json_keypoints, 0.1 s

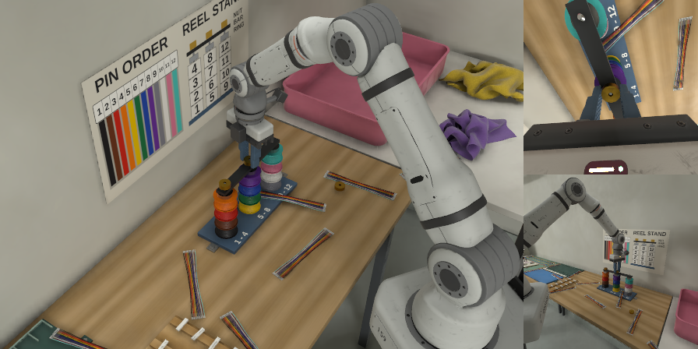R 242 -559 949, 0 0 -100, -37 93 0, 26. Base. Camera 627 495 1896, -27 -70 -66, -93 36 1
{"arm": {"points": [242.3, -559.1, 1069.2, 250.9, -580.6, 949.2, 233.8, -537.8, 949.2]}, "base": [0.0, 0.0, 0.000]}

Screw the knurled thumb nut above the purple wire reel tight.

{"arm": {"points": [242.9, -559.3, 1069.0, 248.2, -575.4, 949.0, 237.5, -543.4, 949.0]}}
